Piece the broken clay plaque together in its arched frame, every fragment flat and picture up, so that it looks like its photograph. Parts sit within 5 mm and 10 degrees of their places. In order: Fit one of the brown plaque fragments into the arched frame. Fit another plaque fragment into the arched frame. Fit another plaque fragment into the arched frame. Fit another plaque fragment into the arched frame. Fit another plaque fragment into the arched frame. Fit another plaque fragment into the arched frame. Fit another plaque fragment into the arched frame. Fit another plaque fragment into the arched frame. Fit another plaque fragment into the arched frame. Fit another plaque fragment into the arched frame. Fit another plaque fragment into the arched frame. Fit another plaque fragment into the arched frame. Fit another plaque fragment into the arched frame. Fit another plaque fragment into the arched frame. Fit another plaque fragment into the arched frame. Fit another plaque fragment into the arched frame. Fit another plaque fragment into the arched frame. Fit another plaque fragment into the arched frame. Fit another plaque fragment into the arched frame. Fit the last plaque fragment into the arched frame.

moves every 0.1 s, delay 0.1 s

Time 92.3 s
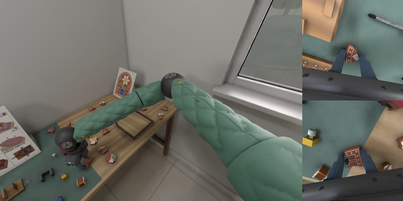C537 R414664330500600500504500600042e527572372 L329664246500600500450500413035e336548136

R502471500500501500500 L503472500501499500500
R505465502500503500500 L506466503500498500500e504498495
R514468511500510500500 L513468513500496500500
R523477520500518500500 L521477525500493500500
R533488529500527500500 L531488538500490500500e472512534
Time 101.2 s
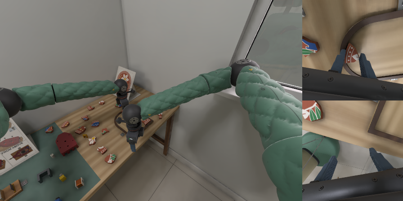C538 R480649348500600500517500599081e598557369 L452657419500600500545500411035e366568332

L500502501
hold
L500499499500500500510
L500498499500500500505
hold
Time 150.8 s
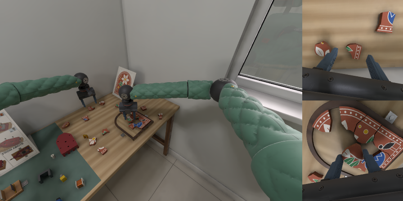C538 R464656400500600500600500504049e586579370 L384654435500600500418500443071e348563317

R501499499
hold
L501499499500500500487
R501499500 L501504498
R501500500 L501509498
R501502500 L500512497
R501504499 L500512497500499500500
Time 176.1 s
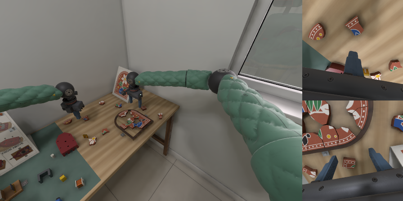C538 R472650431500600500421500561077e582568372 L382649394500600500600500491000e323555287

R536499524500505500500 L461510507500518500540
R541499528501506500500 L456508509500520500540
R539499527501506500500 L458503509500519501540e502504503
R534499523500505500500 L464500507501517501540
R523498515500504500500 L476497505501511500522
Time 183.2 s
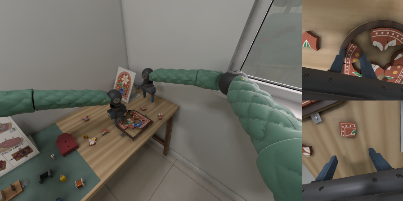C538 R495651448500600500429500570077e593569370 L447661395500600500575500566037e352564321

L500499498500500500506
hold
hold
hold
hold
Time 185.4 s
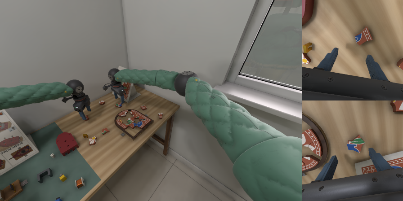C538 R439651444500600499429501570077e543571373 L389650403501600500496500600070e331557297

R498505500 L454498504500480501500
R502503499 L471498503500487500500
L484498502501493500500
L494498500501497501500
L499498499500499501500
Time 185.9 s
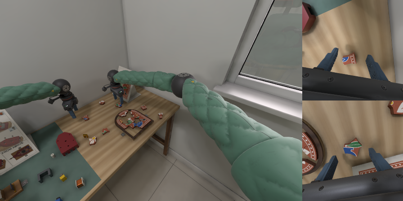C538 R437653445500600500429500570077e540573372 L371650405500600500470500595070e326558291

hold
hold
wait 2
L502497499
L503497499
hold
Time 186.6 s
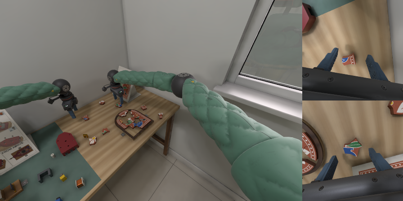C538 R437653445500600500429500570077e540573372 L371650405500600500469500595070e326558291

hold
hold
R500504499500500500487
R500510499
R500513499
R500512499
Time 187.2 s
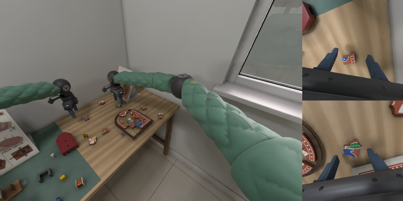C538 R437656445500600500429500570064e538574372 L371650405500600500469500595070e326558291

R499511498
R500509498
R501506499
R501504499
R501501499
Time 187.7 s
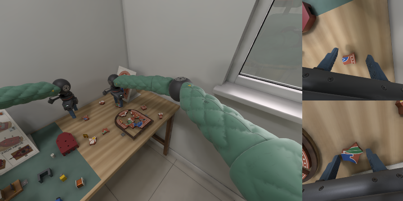C538 R436662445500600500429500570064e537578371 L372650405500600500469500595070e326558291

hold
R502497499500499500460
R501498499500499500460
R501498499500500500460
R501498499500500500490
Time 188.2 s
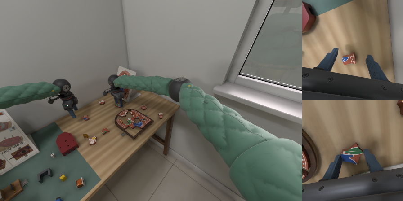C538 R436662445500600500428500570053e537578371 L372650405500600500469500595070e326558291

R501498499501500500490
R501498499501500500490
hold
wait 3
R501490499 L503498503e508501512
R502481499 L507498509
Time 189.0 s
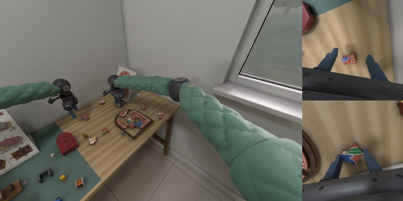C538 R436662445500600500429500570052e537578371 L372650405500600500469500595070e326558291

R503469498500501501500 L516498522
R506467494499504501500 L524499534
R513469486500510500500 L533498547
R523477475500517500500 L536498554
R532488464499525500500 L538498556
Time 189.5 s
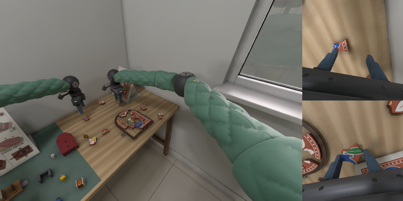C538 R439650442500600500433500575052e544571373 L381650419500600500469500595070e337559305

R539494456499531500500 L539498556
R542498452499534500500 L537498554
R543498450499535500500 L533499549
R543499451499535500500 L524502536
R541500452499534500500 L515506521
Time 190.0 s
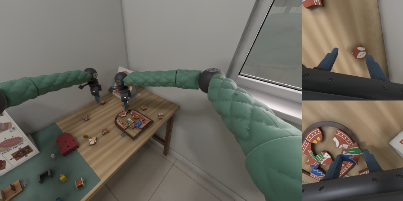C538 R457647420500600500481499598052e573568373 L398651447500600499470501595070e362564328

R539503454499532500500 L507507510
R533507460499528500500e534507492 L502505503
R524513472499520500500 Le515509508
R514516484499511500500 L500500499
R506515493500505499500
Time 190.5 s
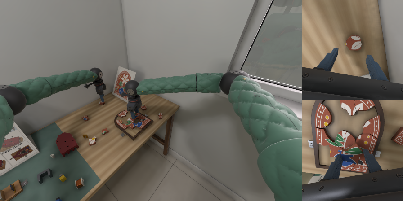C538 R474650400499600500532500595052e595569369 L402653454500600500469500595070e369566334

R502510497
R500505498
hold
hold
R501498499
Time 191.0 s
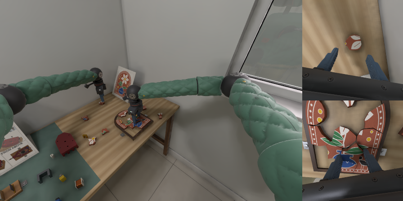C538 R476655398500600500536500593052e596571368 L402653454500600500469500595070e370566334

hold
hold
R500499500 L500498498
L499498498
R500499499
hold
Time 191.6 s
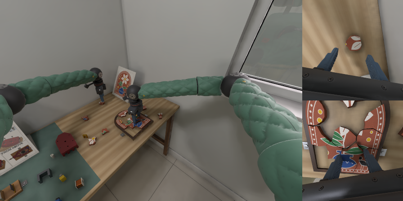C538 R476655399500600500536500593052e596571368 L402653454500600500469500595070e369566333

hold
hold
L499500498500500501487
R500499499 L498502498499500503500
L495504497498499505500
L494505496498499506500
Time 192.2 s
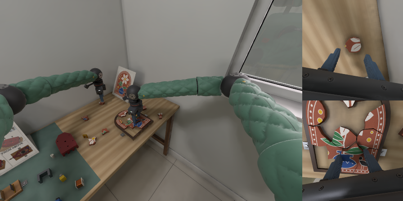C538 R476655399500600500536500593052e596571369 L401655453497600499469500595056e370566334

L492507495498500507500
L493509496498500506500
L495510496499499505500
L496510497
L498509498500500502500
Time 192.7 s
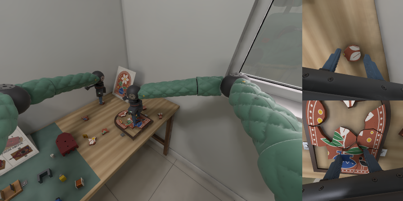C538 R476655398500600500536500593052e595571368 L397660452487599496468500595057e372567335

L499508498
L500506498
L499503498500500500460
R500499498500501500500 L500500499500500500460
L501499499500500500460
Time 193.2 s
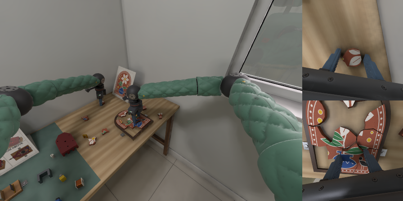C538 R476655398500600500536500593052e595571368 L396664452487599496468500595049e373569335

L501498499500500500490
L501498499500500500490
L501498499500500500490
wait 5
R501499499
R501501499
R501503499
R501504499
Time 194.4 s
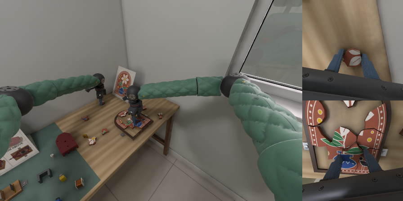C538 R476656398500600500537500593052e595572368 L397664452487599496468500595044e374569336

R500504499
R500503499
R500502500
R501500500
R501499499500500500510
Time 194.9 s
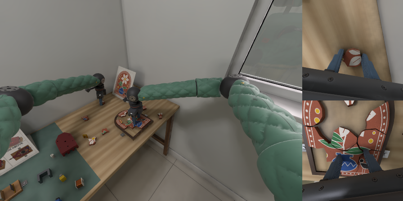C538 R476658398500600500537500593052e595573368 L397664452487599496468500595044e374569336

R501498499500500500506
hold
hold
hold
hold
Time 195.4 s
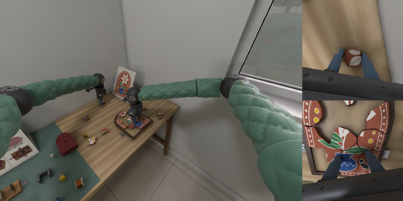C538 R476658398500600500537500593058e595573368 L397664452487599496468500595044e374569336

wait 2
R500490499 L506490500
R500481499 L512480502
R500469498 L516469502500501500500
R501462495500502500513 L517463500500503500500
R500461488500508500500 L521466493500510500500
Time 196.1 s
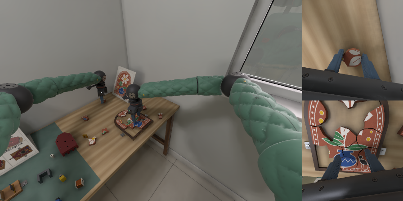C538 R476652398500600500537500593058e596570368 L401657452487599496469500595044e374566336

R497464477500515500500e501486501 L526475485500518500500
R495477461500524500500 L532486477500526500500
R493487450500532500500 L536494470500532500500e493494496
R492496442499537500500 L537499466500536500500
R492498440499539500500 L535498464499537500500
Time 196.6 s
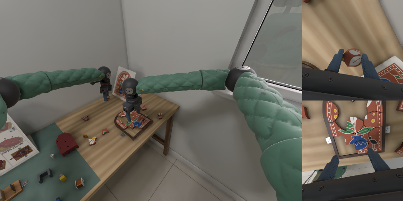C538 R474638384500600500565500576071e598564369 L415647444486599501505499600044e368557333

R492501440500539500500 L532499463499536500500
R492504442500538500500e487515502 L530498463499536499500
R493510448499533500500e488516502 L527498462499536499500
R495516457499527500500e487522500 L528499461500537500500
R497520473500518500500e491523499 L533500463500537500500
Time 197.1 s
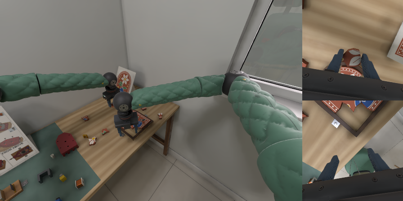C538 R469640354500600500598500518071e593570370 L431647426489599509565500576044e359554327

R499521486500509500500e496517499 L538500466499535500500
R500518494e497513499 L538505469499533500500
R501512498 L533509473500528500500
L521514481500518500500
L512516489500510499500
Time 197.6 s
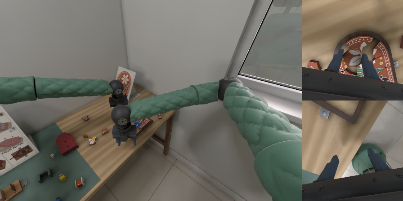C538 R468649347500600500600500501071e590577369 L449650409496599514597501524044e357554326

L505514495500504499500
L502510498500502500500
L501505499e507506505
R501499499 Le507503505
hold
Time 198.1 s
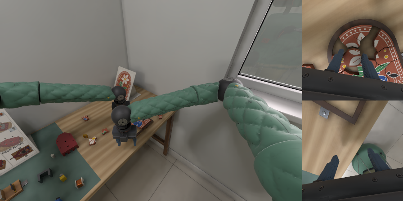C538 R468650347500600500600500501071e591577369 L452657406498599514599500514044e358558327

hold
L501499499500499500500
L501500500
L501502500
L500504499
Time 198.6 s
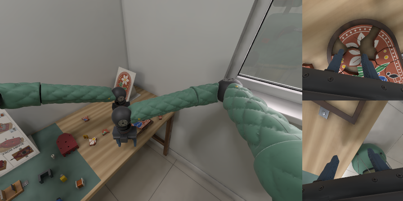C538 R468651347500600500600500501071e591578369 L452658406498599514599500515044e359558327

L500506499
L500508499
L500506499
L498503499
hold
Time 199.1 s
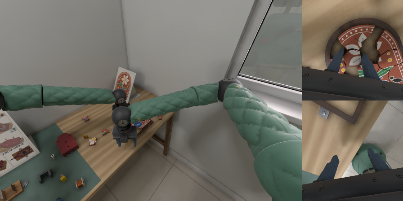C538 R468651347500600500600500501071e591578369 L452662406498599514599500515044e359561327

L500499499500500500510
L501499499500500500505
hold
hold
hold
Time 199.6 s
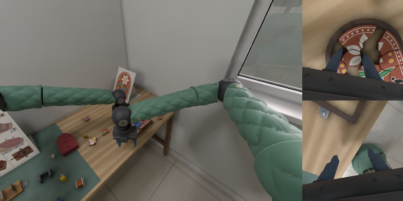C538 R468651347500600500600500501071e591578369 L451662407498599514599500515049e359561327

hold
R498499497 L500490498499500500500
R494499494 L501482498497500500500
R486499487 L504475498494502499500
R479499480 L509473499493506499528
R475499476 L520479500493513500500
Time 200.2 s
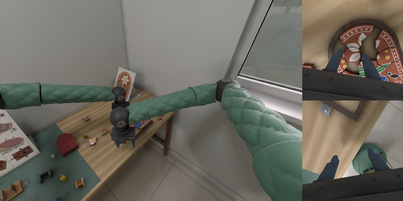C538 R465651344500600500600500501071e587579370 L452657406499600509599500514049e359559327

R477498477 L532489502494521500500e529500520
R483498483 L544496504495529500500
R492499491 L549498505498533501500
R497499495 L554499505499536501500
L554497507500536500500
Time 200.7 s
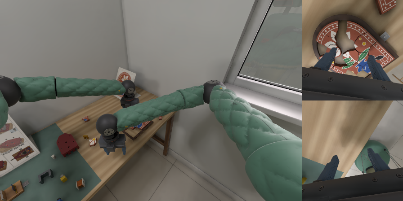C538 R456652335500600500600500501071e575582371 L469652408500600500596500474077e372558336

L552498506500535500500
L551499506501536500500
L552499506501536500500
L551498506500535500500e548508516
L551499506500534500500e548508514
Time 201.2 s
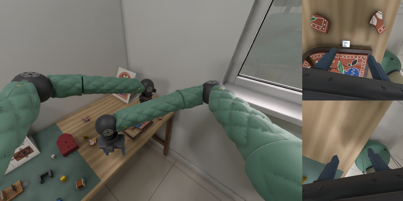C538 R455652335500600500600500501071e573582371 L496652412499600500561500420077e394560346

L545500506500531499500e545509512
L533503503500523499500e534514508
L519505502501514500500e522513504
L509507500501507500500
L502505499
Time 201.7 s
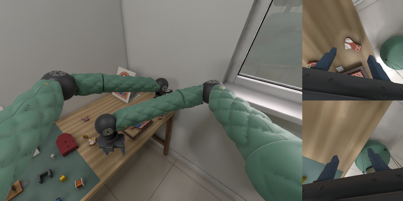C538 R455651335500600500600500501071e573582371 L515653414499600500517500401077e412562351

hold
hold
R500499499
hold
hold
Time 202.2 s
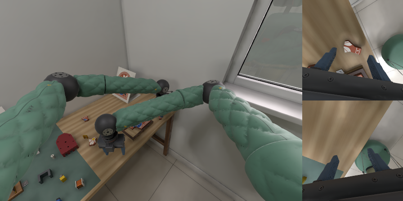C538 R455651335500600500600500501071e573582371 L516655414500600500515500401077e413563351

hold
R498499498
L498498499
hold
R499499499
hold
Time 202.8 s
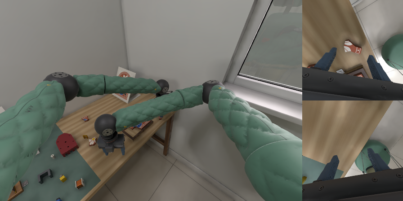C538 R455651334500600500600500501071e573582371 L516655414500600500515500401077e412563351

hold
L499505499500500500487
L499511499
L498515499
L498514499
L499513499
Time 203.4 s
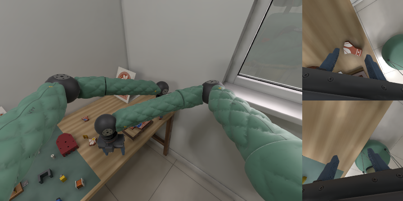C538 R454651334500600500600500501071e573582371 L516659414500600500515500401064e413565351

L499510499
L499506499
L499504498
hold
hold
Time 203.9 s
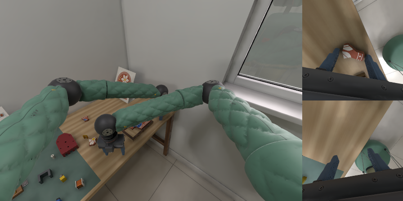C538 R454651334500600500600500501071e573582371 L516665414500600500515500401064e414568351

L500498499500500500460
L500498499500500500460
L500498499500500500460
L499498499500500500490
L499498499500500499490
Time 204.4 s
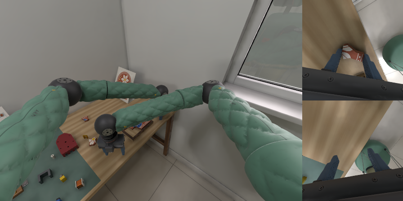C538 R454651334500600500600500501071e573582371 L516665414499600500515500401051e414569351

L499498499500500499490
hold
hold
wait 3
L499490499
L499481499
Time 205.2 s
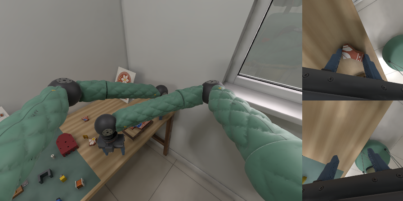C538 R454651334500600500600500501071e573582371 L516665414500600500515500401051e413569351

L499470499501498500500
L498465499500496500500
L493468500500490500500
L487476500500483500500
L482487500500474500500
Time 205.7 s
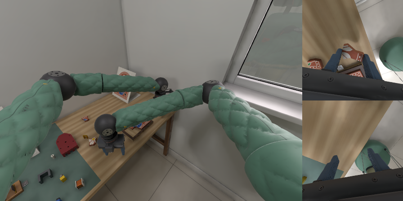C538 R454651334500600500600500501071e573582371 L514651415500600500525500403051e410561351

L478494501500468500500
L476498501500465500500e488499497
L476498501500465500500e488501497
Re501499500 L477497501500464500500e487503497
L477499501500465500500e486505495
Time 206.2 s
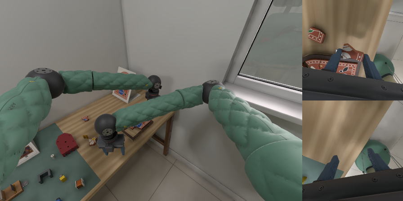C538 R455651334500600500600500501071e573581371 L503648416500600500575500434051e402557349

L477498501500464500500e488503496
L476499501500464500500
L476498501500464500500
L476498502500464500500
L476499501500464500500
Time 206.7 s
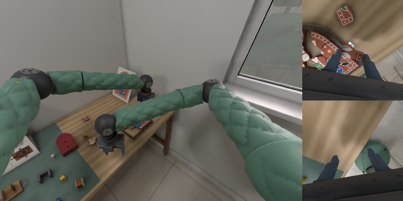C538 R455651334500600500600500501071e573581371 L491648417500600500600500493051e393557346

L477499501500465500500
L476498501500464500500
L477498501500464500500e492502497
L476498501500464501500
L477498501500464500500
